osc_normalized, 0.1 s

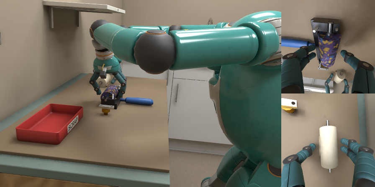R 623 -115 45, 21 42 -88, 95 10 28, 65, tips 0 -42 146, 12 40 147, -12 41 146. L 522 112 52, -3 -34 -94, 99 12 -8, 66, tips 0 42 145, 12 -40 147, -12 -41 147. Base. Camera 254 934 309, 17 -94 -29, -98 -20 7

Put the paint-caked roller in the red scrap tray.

[0.000, 0.000, 0.000, 0.000, 0.000, 0.000, 0.13, 0.000, 0.050, 0.000, 0.000, -0.050, 0.000, 0.000, -0.047, 0.000, 0.000, 0.000, 0.000, 0.000, 0.000, 0.000, 0.14, 0.000, -0.058, 0.000, 0.000, 0.049, 0.000, 0.000, 0.052, 0.000, 0.000, 0.000, 0.000]
